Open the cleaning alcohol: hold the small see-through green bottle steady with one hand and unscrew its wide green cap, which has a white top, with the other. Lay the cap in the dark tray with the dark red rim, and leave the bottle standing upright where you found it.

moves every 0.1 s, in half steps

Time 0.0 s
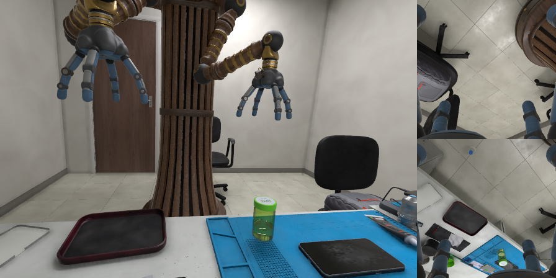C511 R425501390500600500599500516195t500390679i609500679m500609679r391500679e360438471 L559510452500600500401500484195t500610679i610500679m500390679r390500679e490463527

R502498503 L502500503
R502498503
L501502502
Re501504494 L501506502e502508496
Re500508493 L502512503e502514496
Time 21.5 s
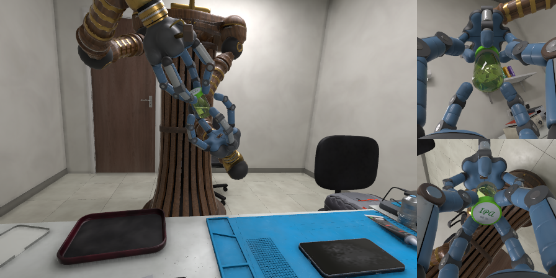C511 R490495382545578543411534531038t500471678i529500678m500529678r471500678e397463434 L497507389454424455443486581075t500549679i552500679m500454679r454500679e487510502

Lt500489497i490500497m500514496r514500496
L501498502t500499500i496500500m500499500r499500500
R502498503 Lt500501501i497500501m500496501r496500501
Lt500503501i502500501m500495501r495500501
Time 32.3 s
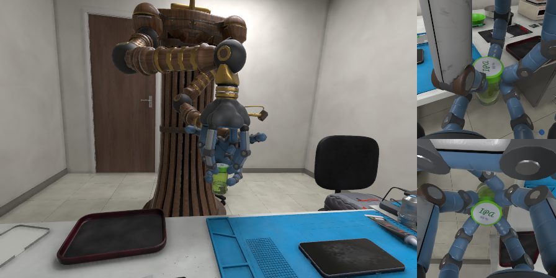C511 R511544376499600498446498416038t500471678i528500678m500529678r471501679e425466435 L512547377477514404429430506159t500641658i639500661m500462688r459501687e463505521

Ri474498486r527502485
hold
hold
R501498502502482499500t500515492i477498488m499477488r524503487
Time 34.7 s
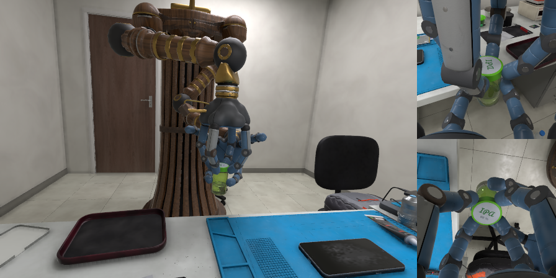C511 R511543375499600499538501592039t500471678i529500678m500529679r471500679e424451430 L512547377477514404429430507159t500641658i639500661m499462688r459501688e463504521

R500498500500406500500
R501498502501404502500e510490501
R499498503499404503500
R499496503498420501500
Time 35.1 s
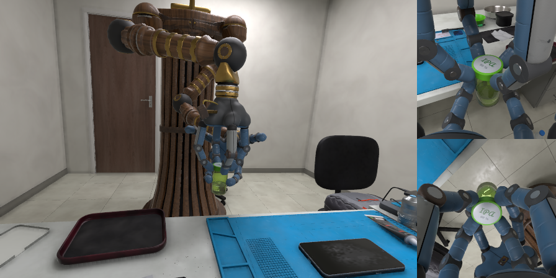C511 R511543375499600499467501594039t500471678i529500678m500529679r471501678e425449429 L511547377477514404429430507159t500641658i639500661m499462688r459501688e463504521

R499496503500444500500
R501494502500462500500
R501494502500472500500e509492499
R499492503500482500500
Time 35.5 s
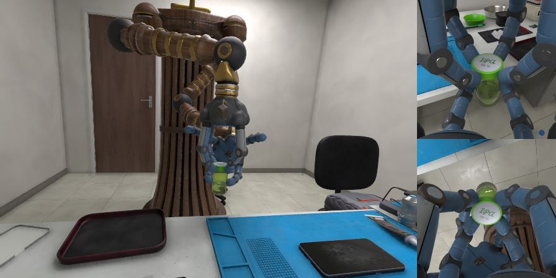C511 R511542375499600498437501578039t500471678i529500678m500529679r471501678e424448429 L511547377477514404429430507159t500641658i639500661m499462688r459501688e464504521

R499488503500492500500
hold
R501494502
hold
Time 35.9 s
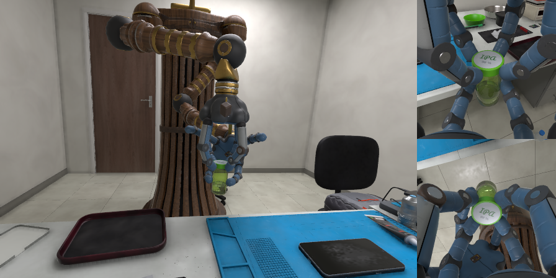C511 R511541375499600498435501576039t500471678i529500678m500529679r471501678e424447428 L511547377477514404429430507159t500641658i639500661m499462688r459501688e464504521

hold
hold
Ri484499493r516501492
hold
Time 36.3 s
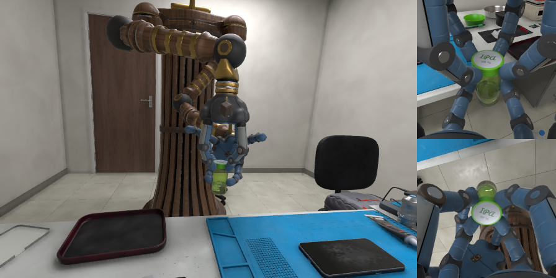C511 R511541375499600499435501576039t500471678i529500678m500529679r471501678e424447428 L511547377477514404429430507159t500641658i639500661m499462688r459501688e464504521

R498498501
hold
hold
R499496503
R499486503
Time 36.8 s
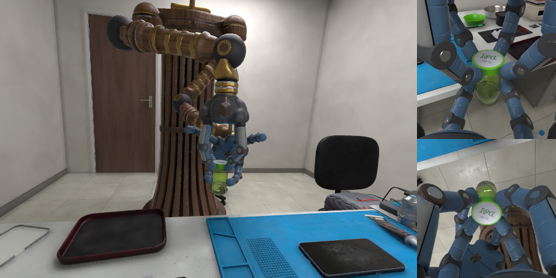C511 R510541375499600499435500576039t500471678i529500679m500529679r471500678e424447428 L511547377477514404429430507159t500641658i639500661m499462688r459501688e464504521

R499470503
R501442502500508500500
R498416501500518500500 L501498502
R487392494497532499500e476446489 L503498498
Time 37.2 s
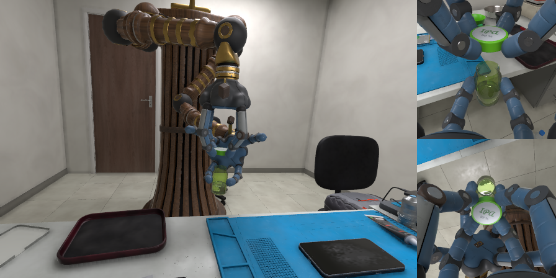C511 R510532374499600498438501579039t500471678i529500679m500529679r471500678e421442427 L511547377477514404429430507159t500641658i639500661m499462688r459501688e464504521

R471388483496544498500e466442488 L508498490
R437422459498550497500e457466492 L513498480
R407466438501550497500e447486498 L520496468502502499500
R391500424501550497500 L526496455
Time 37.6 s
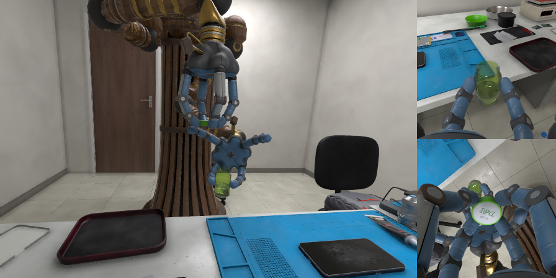C511 R497513366500600496472504596039t500471678i529500679m500529679r471500678e410433425 L514546372477514404429430507159t500641658i639500661m499462688r459501688e467505516

R390514423498552497500 L533496444502502499500
R391522427496550498500 L539494438
R393526430496550498500e465516505 L542492438502502499500
R404548437498550497500e481526507 L541492437
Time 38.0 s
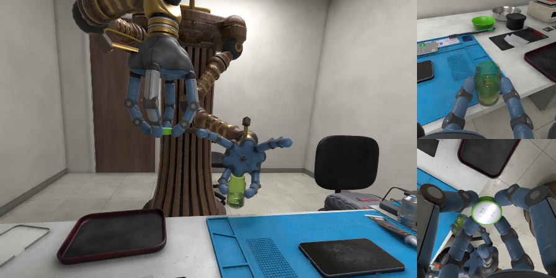C511 R473518349501600494510505599039t500471678i529500679m500529679r471500678e398437426 L522546358475516404428430507159t500641658i639500661m499462688r459501688e476504504

R419572447497550495500e496538505 L541492437503502501500
R448602466495548496500 L541496437
R476618484496546498500 L538498443
R496618500497530499500 L528506459
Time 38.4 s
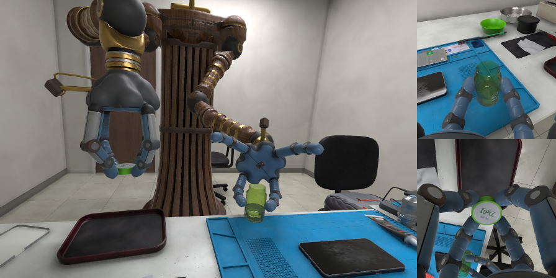C511 R460539340502600493546505589039t500471678i529500679m500529679r471500678e398448428 L530546344474517405429430507159t500641658i639500661m499462688r459501688e487501490

R502602503496514500500 L518514477
R503582505e542542511 L508516490
R503564508e544532506 L502512499
R501542506e535520504
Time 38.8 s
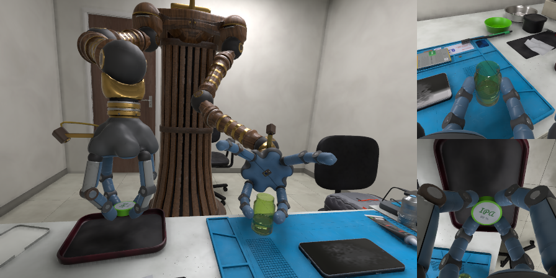C511 R460558340502600492552506585039t500471678i529500679m500529679r471500678e405457431 L532549340474517405429430507159t500641658i639500661m499462688r459501688e492500486

R503524505e530518503
R501508502e524510501
hold
hold
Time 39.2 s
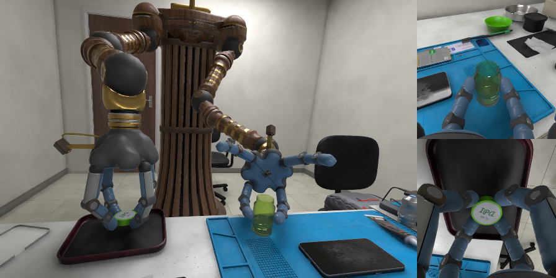C511 R460562339502600491551506586039t500471678i529500679m500529679r471500678e407459431 L532550340474517405429430507159t500641658i639500661m499462688r459501688e492500486

hold
hold
hold
hold
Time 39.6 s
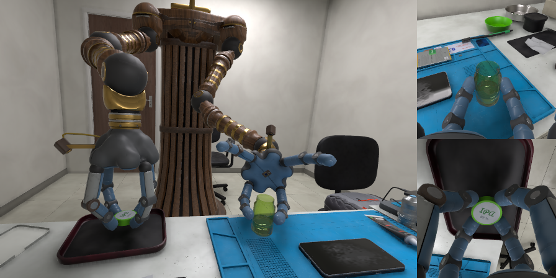C511 R460561339502600491551507586039t500471678i529500679m500529679r471500678e407459431 L532550340474517405429430507159t500641658i639500661m499462688r459501688e492500486

R501496506
hold
Rt500510495m498484492r515502493
hold
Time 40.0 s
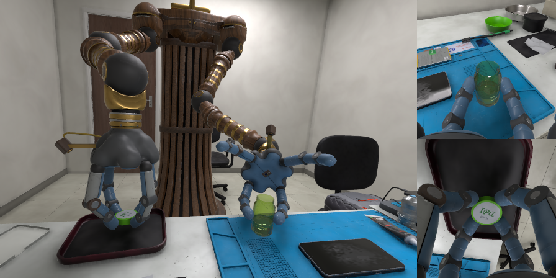C511 R460561340502600491551507586039t500471678i529500679m500529679r471500678e406459431 L532550340474517405429430507159t500641658i639500661m499462688r459501688e492500486

hold
R501498502
R500502500
R500506500
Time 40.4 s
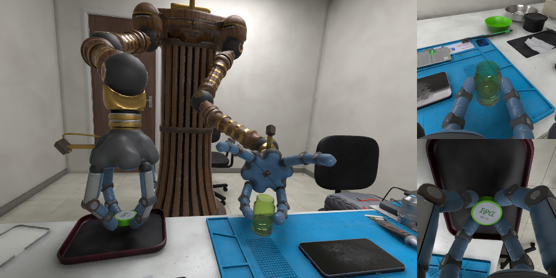C511 R460562339502600491551507586039t500471678i529500679m500529679r471500678e407459431 L532550340474517405429430507159t500641658i639500661m499462688r459501688e492500486

R500508500
R498508501
R499508503
R499506503
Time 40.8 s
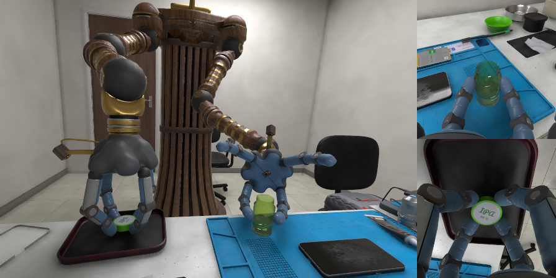C511 R460564339502600491551507586039t500471678i529500679m500529679r471500678e409460432 L532550340474517405429430507159t500641658i639500661m499462688r459501688e492500486

R500506504
R500496504
hold
hold
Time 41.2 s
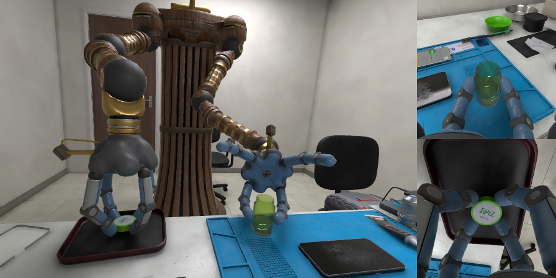C511 R460564339502600491551507586039t500471678i529500679m500529678r471500678e410460432 L532550341474517405429430507159t500641658i639500661m499462688r459501688e492500486

hold
hold
hold
Rt500505498i492499497m499492497r508501497 L501500502
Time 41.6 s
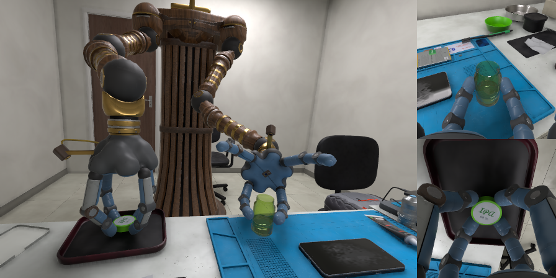C511 R460564339502600491551507586039t500471678i529500679m500529678r471500678e409460432 L532550340474517405429430507159t500641658i639500661m499462688r459501688e492500486

R501494502t500501500i499500500m500499500r501500500 L501504502
Rt500499500i501500500m500501500r499500500 L502506503
R500494504t500498500i501500500m500501500r499500500 L500506504
Rt500498499i502500499m500502499r498500499 L499506503
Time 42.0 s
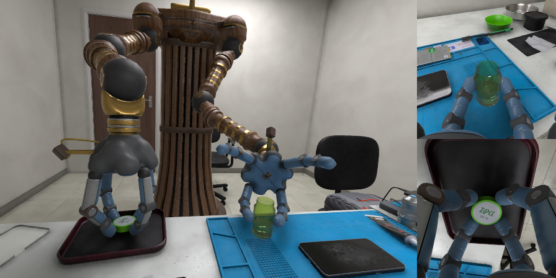C511 R460564338502600491551507586042t500469679i531500679m500531679r469500679e409460432 L532551340474517405429430507159t500641658i639500661m499462688r459501688e493501487

Rt500497499i503500499m500502499r497500499 L499504503
R500496504t500492500i510500500m500509500r490500500 L501504502
R500494504t500492500i510500500m500509500r490500500 L501502502
R500490504t500493501 L501502502
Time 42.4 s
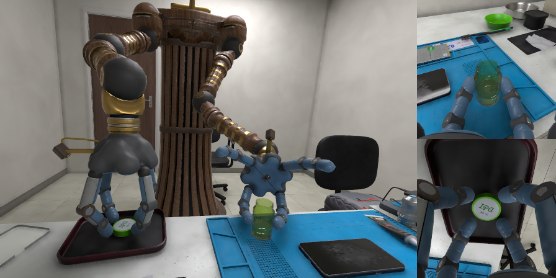C511 R460564339502600491551507586056t500461678i538500679m500538679r462500679e409460432 L532553340474517405429430507158t500641658i639500661m499463688r459502687e494501486

R502488503m500504500
hold
hold
R500498504
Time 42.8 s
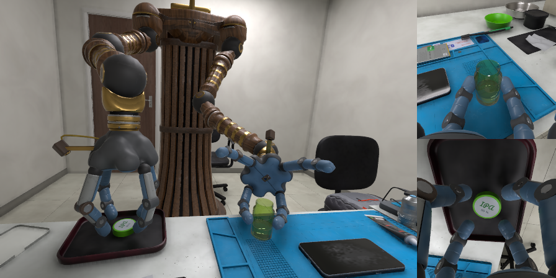C511 R460562339502600491551507586063t500458679i542500679m500541679r458500678e408460431 L532553341474517405429430507157t500641658i639500661m500464688r460502687e494501486

hold
Lm500495500r494500500
Lr495498500
Lr495497500
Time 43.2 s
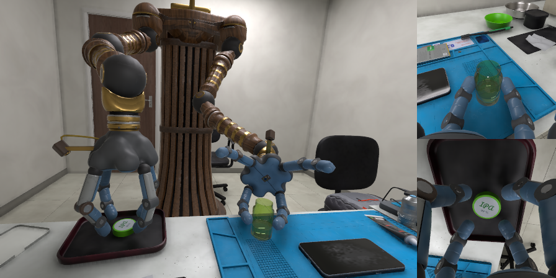C511 R460562339502600491551507586063t500458679i542500679m500542679r458500678e408460431 L532553340474517405429430507160t500641658i639500661m500462687r456502687e494501486

Lm500495500r495497500
Lm500495499r495499499
Lm500495499r495501499
Lm500495499r495501499
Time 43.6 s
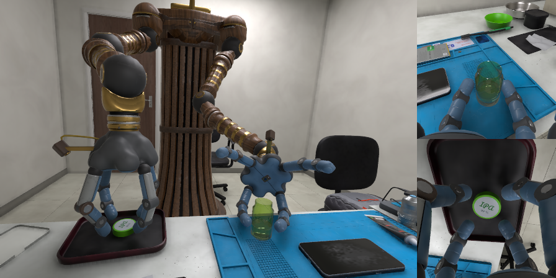C511 R460562339502600491551507586063t500458679i542500679m500542679r458500678e408460431 L532553340474517405429430507164t500641658i639500661m500457687r452500687e494501486

Lm500495499r495500499
Lm500495499r495499499
Lm500495499r495499499
Lm500495499r495500499
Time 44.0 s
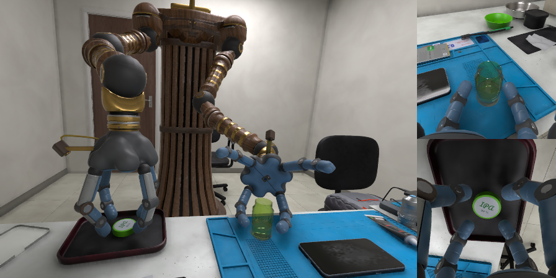C511 R460562339502600491551507586063t500458679i542500679m500542679r458500678e408460431 L532553340474517405429430507171t500641658i639500661m500451685r446500685e494501486

Lm500495499r495500499
Lm500495499r495500499
R500494504 L500498504m500495499r495500499
R500484504 L503496512m500495499r495500499
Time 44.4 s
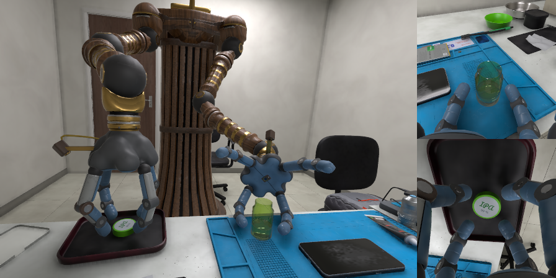C511 R460562339502600491551507586063t500458679i542500679m500542679r458500678e408459431 L532553341474517405429430507176t500641658i639500661m500445684r440500684e494501486

R499468503 L507494522m500495498r495500498
R499444503 L510490539m500495498
R498424508 L514486557m500495498r499500498
R494418525e454462491 L519480571m500497498r502500498
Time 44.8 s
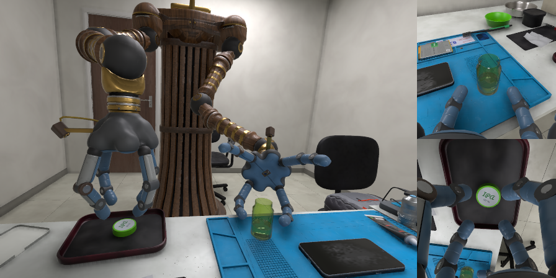C511 R460551339502600491551507586063t500458679i542500679m500542679r458500678e401455430 L534551348475518405429430506182t500641658i639500661m500440682r436500682e490504492

R491422541 L521474579m500500498r503500498
R487432558 L523472582m500502498r504500498e478518544
R486442568 L522468581m500503498r504500498e481514541
R484452569 L521470574m500503499r504500499e484514538
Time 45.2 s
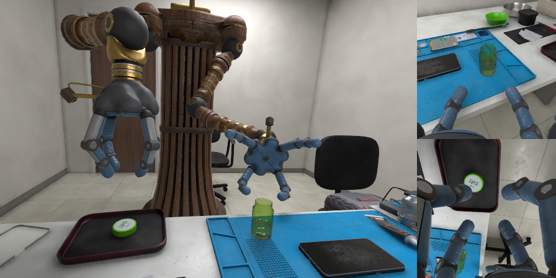C511 R457537350502599490551508585063t500458679i542500679m500542679r458500678e383448431 L539545366475517405429430506181t500641658i639500661m500441680r441500680e484509504

R484458562 L520472565
R491470546 L515480547r501500500
R496482528 L509488530
R500492514 L507494515
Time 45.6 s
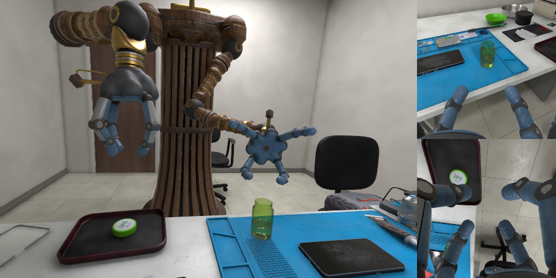C511 R455530360502599490551508585063t500458679i542500679m500542679r458500678e374446434 L542541376475517405429430506179t500641658i639500661m500443679r443500679e481511510

hold
L501498502
hold
hold
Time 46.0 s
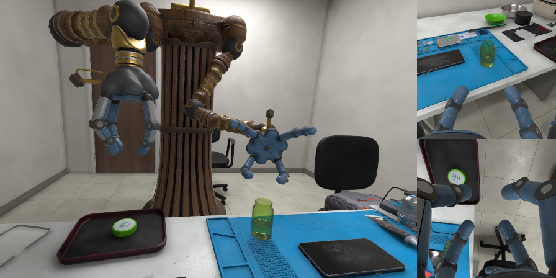C511 R455530361502600491551507586063t500458679i542500679m500542679r458500678e374446434 L542541377474517405429430507179t500641658i639500661m500443679r443500679e481511510

hold
hold
hold
hold
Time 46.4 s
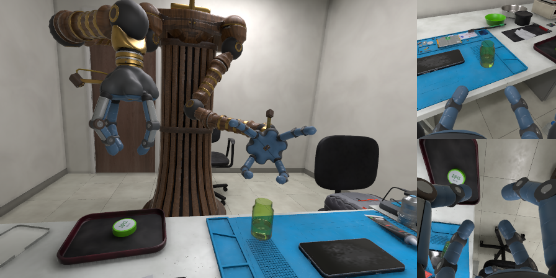C511 R454530361502600491551507586063t500458679i542500679m500542679r458500678e374446434 L542540377474517405429430507179t500641658i639500661m500443679r443500679e481511510

R501498502
hold
hold
hold
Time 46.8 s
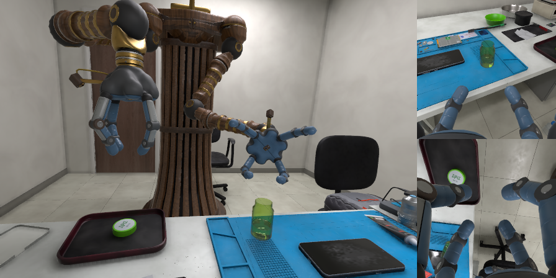C511 R454530361502600491551507586063t500458679i542500679m500542679r458500678e374446434 L542540377474517405429430507179t500641658i639500661m500443679r443500679e481511510

done
